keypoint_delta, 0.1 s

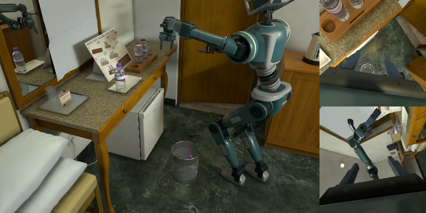R 289 601 1818, -87 -26 -42, -14 94 -31, 85. L 46 635 1848, -9 96 28, 96 0 29, 70. Base. Camera 1580, 0 53 85, 100 0 0

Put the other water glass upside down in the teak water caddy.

R500500500500500500500500500 L500500500 B462530505
